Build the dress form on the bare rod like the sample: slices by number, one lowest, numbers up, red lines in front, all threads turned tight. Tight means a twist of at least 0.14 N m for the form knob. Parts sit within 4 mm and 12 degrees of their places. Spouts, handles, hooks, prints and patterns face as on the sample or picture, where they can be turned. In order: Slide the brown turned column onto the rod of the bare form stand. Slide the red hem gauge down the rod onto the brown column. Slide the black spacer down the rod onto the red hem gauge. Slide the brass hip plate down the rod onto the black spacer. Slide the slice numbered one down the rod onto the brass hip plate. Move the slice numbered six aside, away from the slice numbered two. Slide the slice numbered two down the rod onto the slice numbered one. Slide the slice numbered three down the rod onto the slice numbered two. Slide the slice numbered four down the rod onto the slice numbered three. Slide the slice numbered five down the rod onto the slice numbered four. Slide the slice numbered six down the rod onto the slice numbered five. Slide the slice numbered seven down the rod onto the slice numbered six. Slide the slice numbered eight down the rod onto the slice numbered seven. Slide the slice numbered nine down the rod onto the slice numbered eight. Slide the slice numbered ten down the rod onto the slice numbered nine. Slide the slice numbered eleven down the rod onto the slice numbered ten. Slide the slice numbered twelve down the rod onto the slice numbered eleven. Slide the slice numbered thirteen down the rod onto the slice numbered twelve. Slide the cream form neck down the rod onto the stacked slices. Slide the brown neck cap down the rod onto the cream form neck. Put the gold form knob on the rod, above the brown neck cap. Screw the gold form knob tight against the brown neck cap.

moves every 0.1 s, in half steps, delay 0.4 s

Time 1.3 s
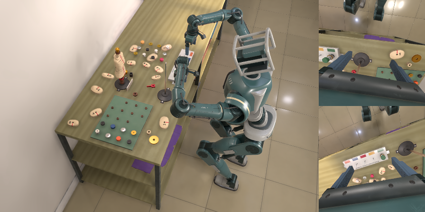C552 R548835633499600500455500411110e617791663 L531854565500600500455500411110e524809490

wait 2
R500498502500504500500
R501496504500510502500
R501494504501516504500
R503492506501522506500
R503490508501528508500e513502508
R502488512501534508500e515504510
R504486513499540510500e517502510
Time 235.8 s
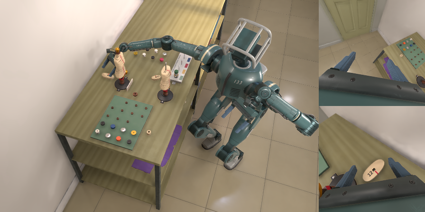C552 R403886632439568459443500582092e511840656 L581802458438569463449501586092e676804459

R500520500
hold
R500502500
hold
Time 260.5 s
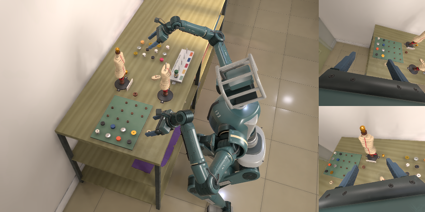C552 R481812623426568497496500600081e587810633 L487802458432569524534501594092e549804385

B500467509
B500468508
B501470508
B501472508
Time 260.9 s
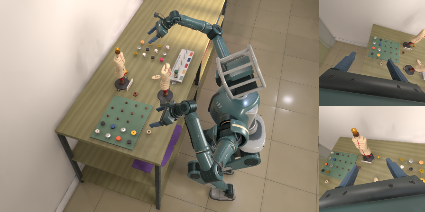C552 R480812635426568495493500600081e586810648 L491802470431569522531501595092e555804400

B500474507
B500476507
B500478506
B500480505
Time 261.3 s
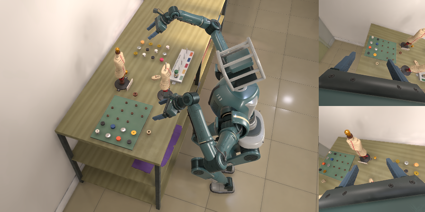C552 R479812645427568493490500600081e584810661 L494802481430569520528501596092e560804412

B500482505
B500485504
B500488503
B500490503
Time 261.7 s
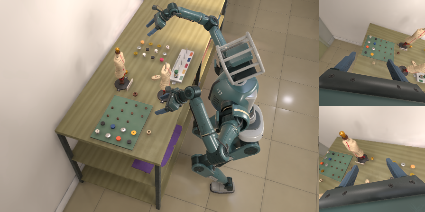C552 R478812652427568491488500599081e583810671 L496802489430569519526501596092e563804421

B500493503
B500495501
hold
hold
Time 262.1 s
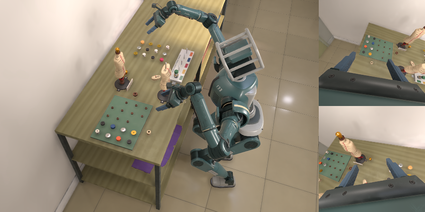C552 R477812658427568490487500599081e582811677 L498802494430569518525501597092e565804427

hold
R501518490500486500500
R502538482500470500500
R503548478500462500500
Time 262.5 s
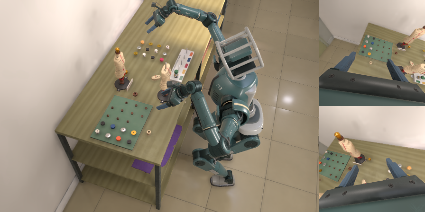C552 R477812659427568490486500599081e581811679 L498802496430569517525501597092e566804429

R503548476500462500500
R503548474500464500500
R503550474500464500500
R503554474500462500500
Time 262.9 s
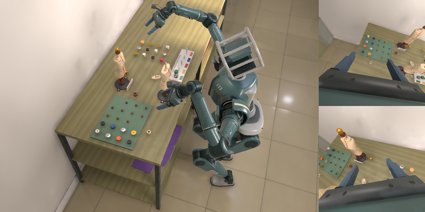C552 R477815657428568483476500597081e582813680 L498802496430569518525501597092e566804429

R503554474500462500500
R506556472500464500500
R506556472500464500500
R506558472500462500500
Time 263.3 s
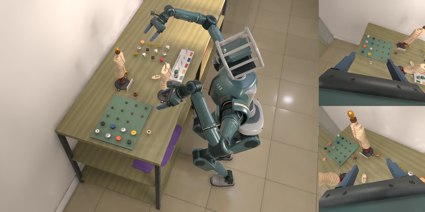C552 R478826652436568464451499587081e582818681 L498802496430569518525501597092e566804429

R507560473500462500500
R509560473500464500500
R511560475500464500500e477512493
R513560475500464500500e475508491
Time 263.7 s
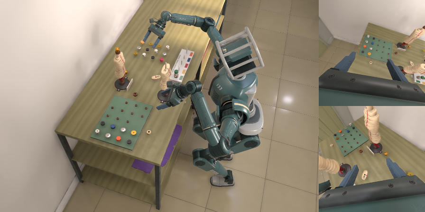C552 R479838646448568448429499571081e580822681 L498802496430569518525501597092e566804429

R515560478500464500500e473516491
R515560478500462498500e470522486
R517558480500462500500e468520486
R517558480502464500500e470516484
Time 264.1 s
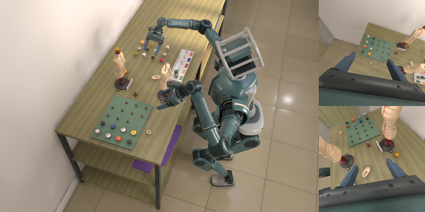C552 R481851641464568436413499549081e575825680 L498802496430569517525501597092e566804429

R516554482500464500500
R518554484500464500500
R518552484500464500500
R516550486502464500500
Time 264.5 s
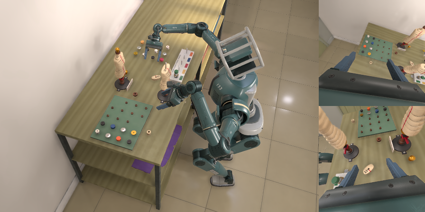C552 R484864636483568429403500523081e569829677 L498802496430569517525501597092e566804429

R514548488500464500500
R512544487500468500500
R509538489500476500500
R505522495502486500500
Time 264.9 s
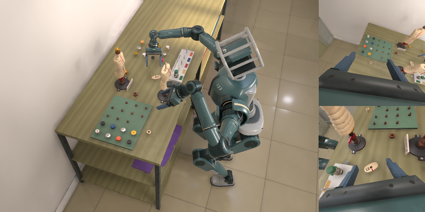C552 R488876632502568427400500496081e562833673 L498802496430569517525501597092e566804429

hold
hold
hold
R503518494
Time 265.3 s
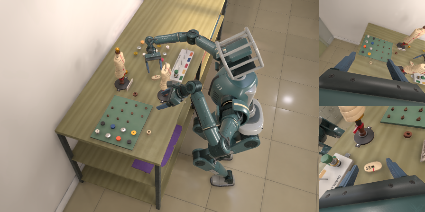C552 R490885630519568429404499474081e555837667 L498802496430569517525501597092e566804429

R506534487
R506540487
R503534490
R501528494
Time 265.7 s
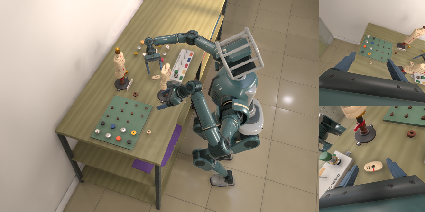C552 R491886629520569430404500471081e554838667 L498802496430569517525501597092e566804429

R500520498
R500510500
hold
hold
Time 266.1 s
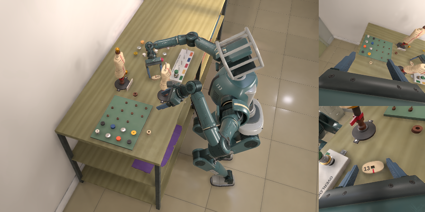C552 R492894627521569430404500471081e554841667 L498802496430569517525501597092e566804429

R500500500500500500460
R500500500500500500460
R500500500500500500460
R500500500500500500460
R500500500500500500490
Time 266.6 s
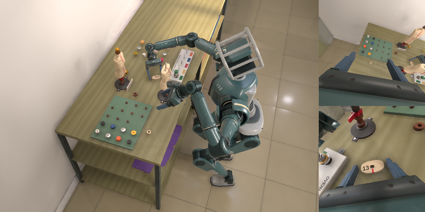C552 R492896627520569430404500471081e554842666 L498802496430569517525501597092e566804429

R500500500500500500490
R500500500500500500490
hold
hold
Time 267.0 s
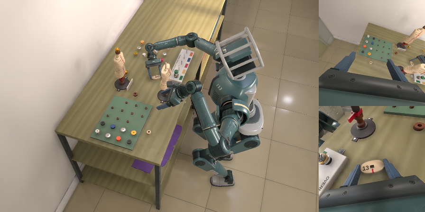C552 R492896627520569430404500472065e554842666 L498802496430569517525501597092e566804429

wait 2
R500472500
R500444500500504500500
R502436498500518500500
R506448497498530498500e550468539
R511452495498536500500e559472542
R513452496500538500500
R515450496500538500500
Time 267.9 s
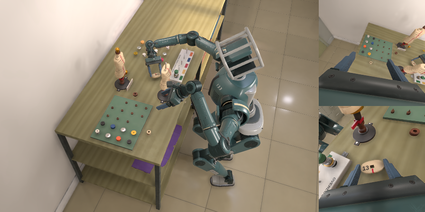C552 R492889627518569430403500474065e555840668 L498802496430569518525501597092e566804429

R515452496500538500500
R513450496500538500500
R515450496498538500500
R515450494498538500500
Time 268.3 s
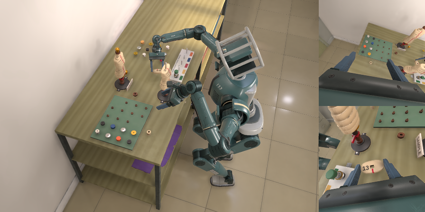C552 R494878626499569427400500501065e567834676 L498802496430569518525501597092e566804429

R515450496500538500500
R513448496500538500500
R511448493500538500500
R511446493500538500500
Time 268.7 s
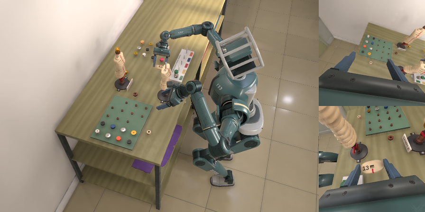C552 R497867625479568430404500529065e580831682 L498802496430569518525501597092e566804429

R511446493498538500500
R509446491498538500500
R507444489500538500500
R507442489500538500500
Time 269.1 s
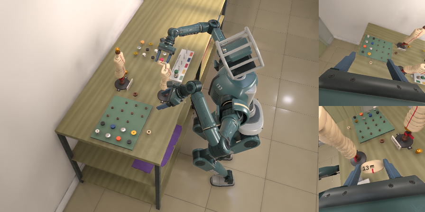C552 R500856624460568439416499554065e590829685 L498802496430569517525501597092e566804429

R508444487498538498500
R506444483498538498500
R505444480500538500500e475464491
R503444476500540500500
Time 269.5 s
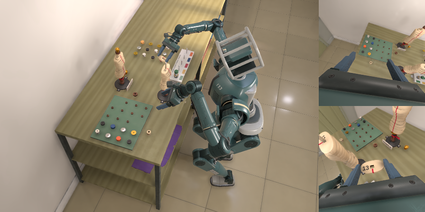C552 R502844622444568452434499575065e595827686 L498802496430569517525501597092e566804429

R503444474500540500500
R504446468500538500500
R503446464500538500500
R501450458498538500500
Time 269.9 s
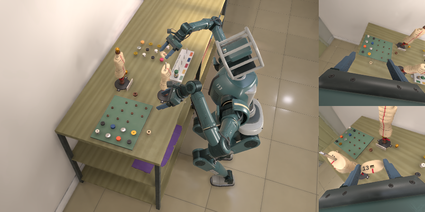C552 R503832618433568469457499590065e592822685 L498802496430569517525501597092e566804429

R500454452498540500500
R501458444500538500500
R502464438500538500500
R503476432500538500500e449422413
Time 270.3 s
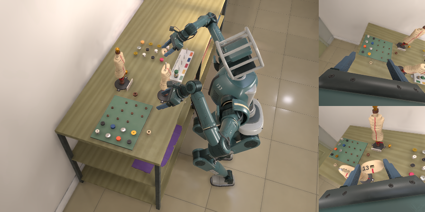C552 R504820611427568489485500599065e581811679 L498802496430569517525501597092e566804429

R505490430500536500500
R505510444500530500500
R503528462500522502500
R500534482498512500500
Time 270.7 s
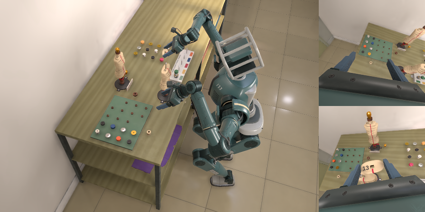C552 R505812598427568509513500599065e568795665 L498802496430569517525501597092e566804429

R501528494
R500516500
hold
R500502500
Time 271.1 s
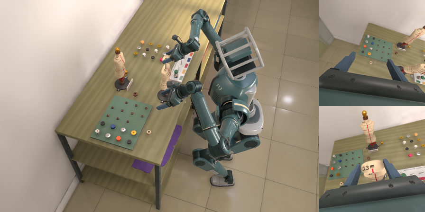C552 R506815588430567524532500595065e560785649 L498802496430569517525501597092e566804429

hold
hold
hold
hold
R500502502
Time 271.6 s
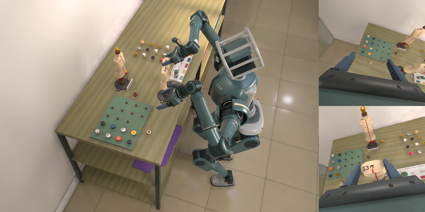C552 R506818587431568523533501594065e559786648 L498802496430569517525501597092e566804429

R500504502
R500508500
R500510500
R500512500
R500512500
R500512500
hold
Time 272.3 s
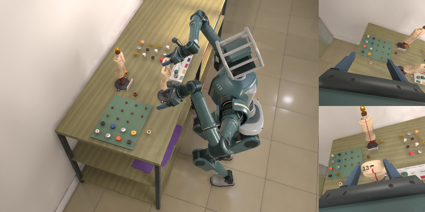C552 R506819588431568523533501594065e558786649 L498802496430569517525501597092e566804429

R500502500
hold
hold
R500504500
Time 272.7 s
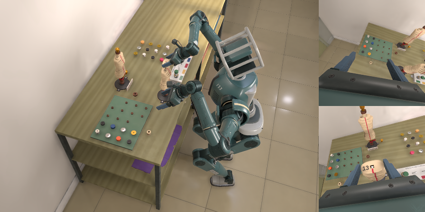C552 R506822588431568523533501594065e558787649 L498802496430569517525501597092e566804429

R500510500
R500520500
R500528500
R500532500
R500530500500500498500
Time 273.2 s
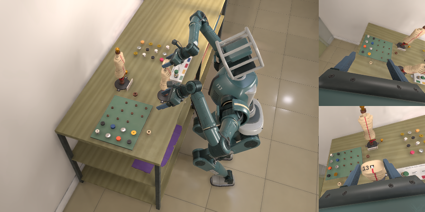C552 R506822588431568523533501595065e558787649 L498802496430569517525501597092e566804429

R500522500
R500514500
R500508500
hold
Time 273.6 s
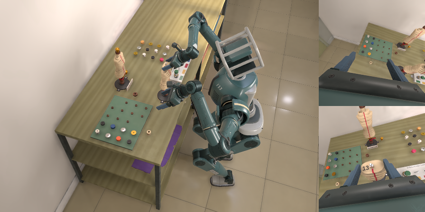C552 R506828588431568523533501595065e556789649 L498802496430569517525501597092e566804429

hold
hold
R500500500500500500513
Re504492499
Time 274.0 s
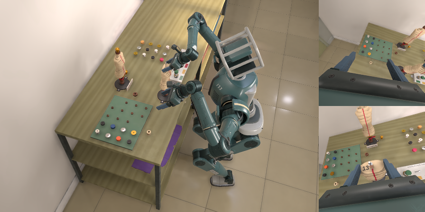C552 R506831588431569523533500595065e555790649 L498802496430569517525501597092e566804429

hold
hold
R500500500
hold
hold
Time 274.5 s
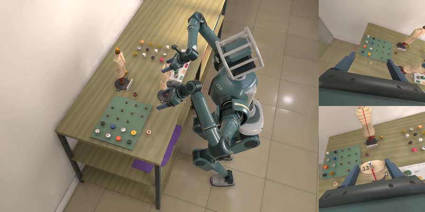C552 R506831588431569524533500594078e555790649 L498802496430569517525501597092e566804429

R517484494 L491534507500514500460
R536468486 L482570514500528500460
R553454479 L476590515500536500460
R557448481500498500500e536458488 L475592519500538500464
R543444510500490500500e558468521 L475594521500540500500
R521442541500480500500e563502562 L477594521500538500500
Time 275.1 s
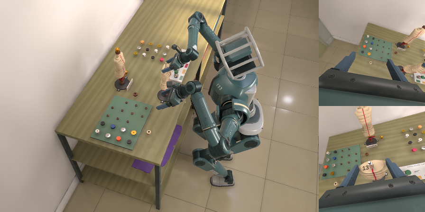C552 R507830587431569523533501595078e556789649 L497804497430569520528501596086e566806429

R499448568500474500500e557536588 L475596521500538500500
R484458579500474500500 L475598519500538500500
R475464584500476500500 L476600515500538500500
R473466585500478500500 L480602514500538500500
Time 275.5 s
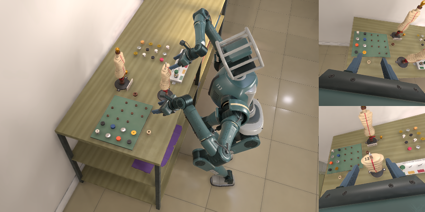C552 R517819585430569521530500595078e564781649 L492824500439569539554500584050e568817424

R473468583500476502500 L480598514500538500500
R474468579502476502500 L482600512500540500500e470520512
R477470574502478500500 L485600510500538502500e468516516
R482474562500482500500 L487598508500538502500e464526518
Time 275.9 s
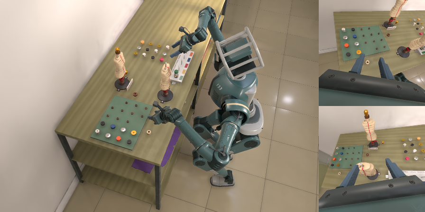C552 R515809601427568508511501599078e575792667 L487846505453570554575500566041e567824424

R491484537 L489588507500534500500e463530520
R497494512 L493576507500530500500e465524520
R500500500502500500500 L497560508500522502500
L499544510500516502500
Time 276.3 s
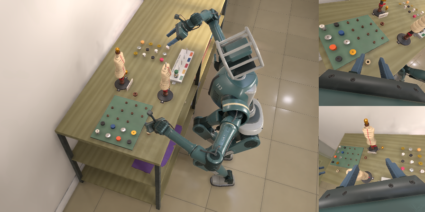C552 R509802618427568496495500600078e583803677 L484867507471569566591499542041e561828426

L499524508
hold
hold
hold
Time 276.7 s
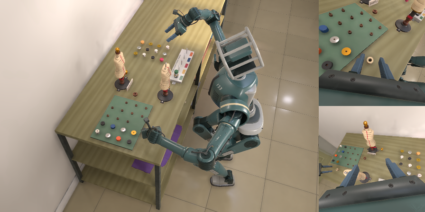C552 R508800623427568493490500600078e584805678 L482884509486569571598499521041e554834430

hold
L499516506
L498534514
L498540516
L499536510
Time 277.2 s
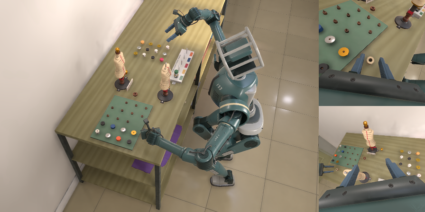C552 R508800623427568493491500600078e584805678 L482887510488569572598499518041e552835431

L499528504
L500520502
hold
L500504500
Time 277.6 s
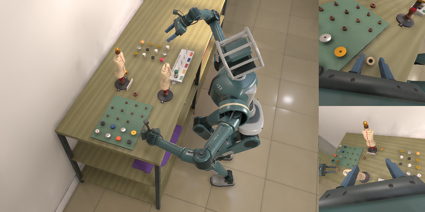C552 R508800623427568493491500600078e584805678 L482892512488569572598499517041e550837432

hold
hold
L500498500500500500460
hold
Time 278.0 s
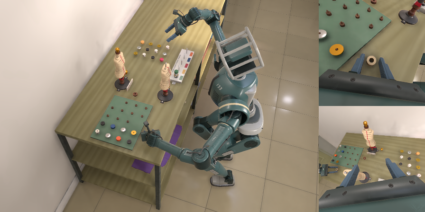C552 R508800623427568493491500600078e584805678 L482896513488569572598499517041e550839433

hold
hold
hold
hold
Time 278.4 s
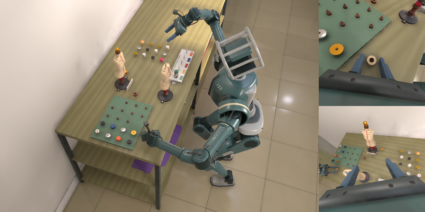C552 R508800623427568493491500600078e584805678 L482897513488569572598499518039e550839433

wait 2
L500470500
L501440504500502500500
R500500500 L507420523500508500500
L515414544500514500500
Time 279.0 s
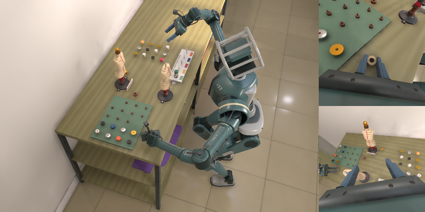C552 R508800623427568493491500600078e584805678 L482896513488569572598499518025e550839433

L522410563500516500500e477462519
L525412570500516500500e470460526
L525416574500516498500e468460532
L525418574500514498500e470466532
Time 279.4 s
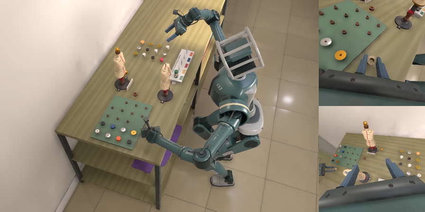C552 R508800623427568493491500600078e584805678 L483886515489569572599499516025e550835433

L527414574500514500500
L527416574500514500500
L527418576500514500500
L527420576500514500500
